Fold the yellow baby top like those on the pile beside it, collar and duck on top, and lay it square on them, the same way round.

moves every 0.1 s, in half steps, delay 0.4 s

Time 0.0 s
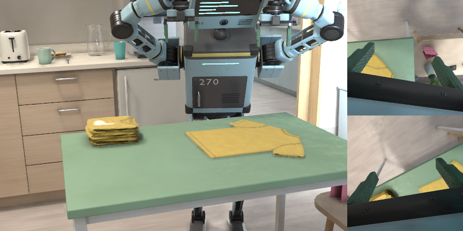C515 R508544701500600500600500496110e445526724 L602551699500600500600500495110e668532716

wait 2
R500502500 L500502500
Re497496500 Le502496501
Re496492502 Le504492501
Re494490501 Le506490502
Re493490502 Le506488502
Re493486502 Le506486502
Re492484504 Le507486504
R500502500e492484504 L498502499e507484504
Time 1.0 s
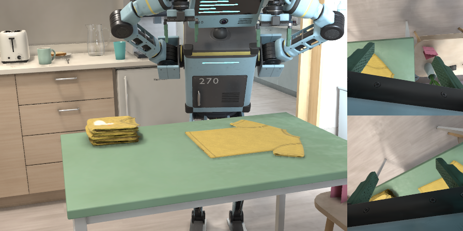C515 R508544701500600500600500496110e444524724 L602551699500600500600500495110e669531716

Re492482504 Le507482504
Re492480504 Le509480505
Re492478504 Le509478505
R498502499e492478504 Le509478505
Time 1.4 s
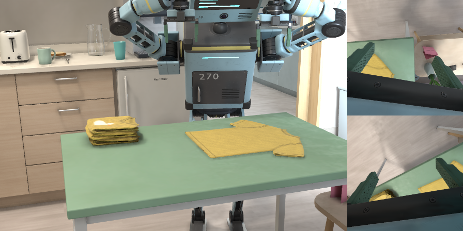C515 R508544701500600500600500496110e442521725 L602551699500600500600500495110e670528717

Re492478504 Le509478505
Re493478502 Le507478504
Re493476502 Le506476505
Re493474505 Le506474505
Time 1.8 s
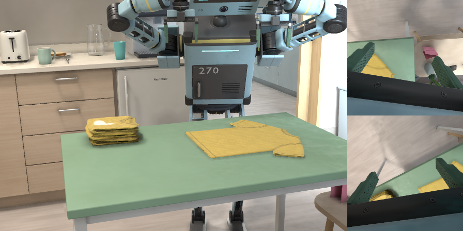C515 R509544701500600500600500496110e440516726 L602551699500600500600500495110e672523718

Re495474503 Le506476505
Re495474503 Le506474505
Re496472505 Le505470507
R500502500e495470506 Le505470507
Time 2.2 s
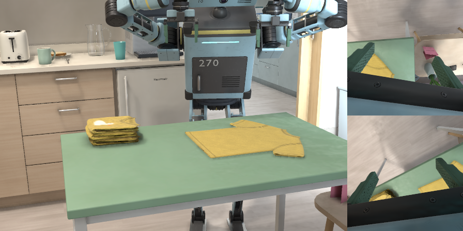C515 R508544701500600500600500496110e439511726 L602551699500600500600500495110e674518719

Re496470507 Le504470508
Re498472506 Le504470508
Re498474506 Le502474507
R498498499e499476507 Le501476506
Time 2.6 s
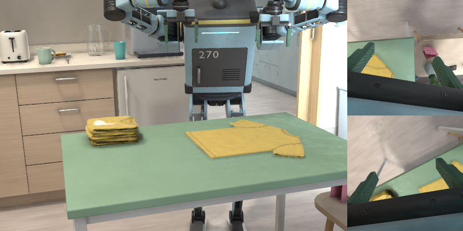C515 R509544701500600500600500496110e438505727 L602551699500600500600500495110e675512720

Re501478506 L500500500e501478506
L500498500e501484506
Re501480506 Le501482506
hold
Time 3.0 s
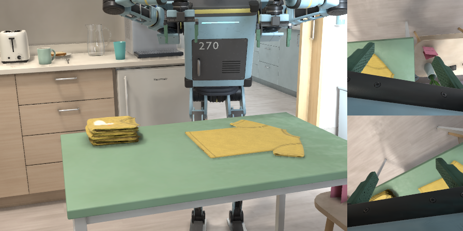C515 R509544701500600500600500496110e437499729 L601551699500600500600500495110e675506722

R500494500e502486504 L500494500e499486504
hold
hold
hold
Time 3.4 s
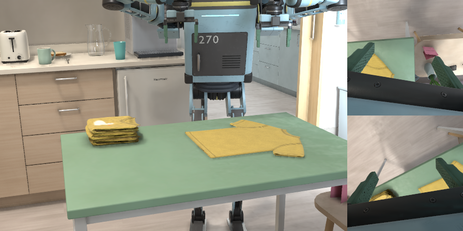C515 R508544701500600501600500496110e437496730 L602551699500600500600500495110e675503723

hold
hold
hold
B502499501
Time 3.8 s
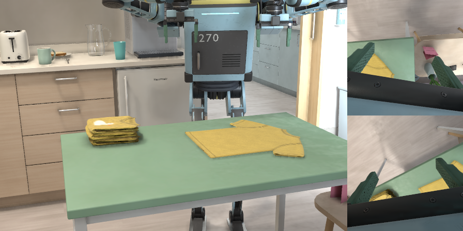C515 R508544701500600501600500496110e437495730 L602551699500600500600500495110e675502724

B508496504
B516492508
R498502496500500500500 B524487512
R497502495 B532483515
B540480519
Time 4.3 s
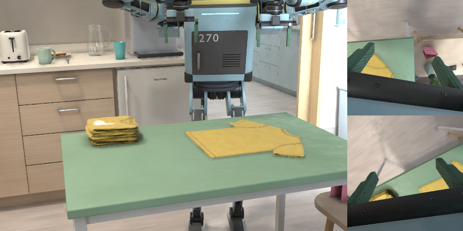C515 R508544700500600500600500497110e437495728 L602551699500600500600500496110e675502723

B546477522
R501500496 B551475524
B556473527
B560471529
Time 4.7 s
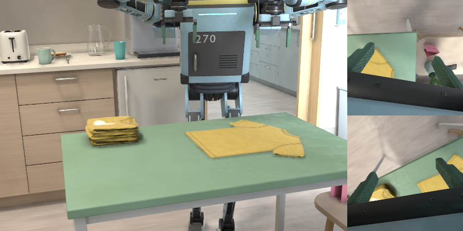C515 R505544685500600500600500501110e432495710 L598551688500600500600500500110e671502715

B561470529
B562469529
B561470529
B560471529
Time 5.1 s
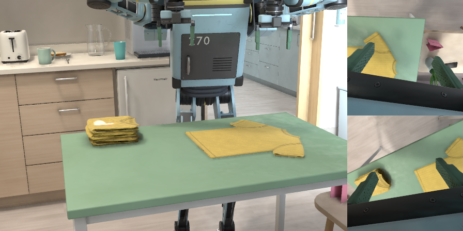C515 R502544657500600500600500509110e428495677 L595551668500600500600500508110e665502701

B557472528
B553474526
B548476523
B543479521
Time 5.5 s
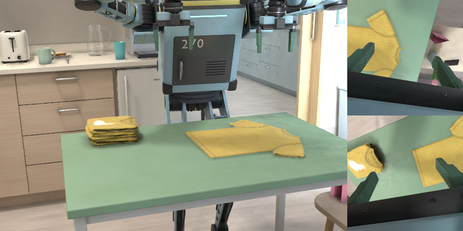C515 R501544626500600500598500518110e425495639 L592551645500600500599500517110e659502685

B535482517
B528486513
B520490510
B512494506
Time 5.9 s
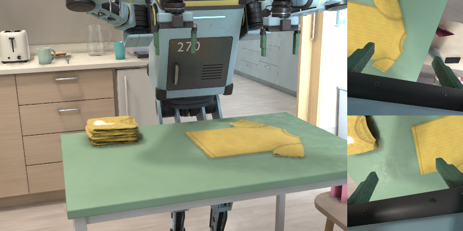C515 R502544601500600500597500525110e425495609 L592551626500600500597500524110e656502671

hold
hold
R507500498500506500500 L500500490500506500500 B500500500
R513504487500512500494 L500500472500512500494
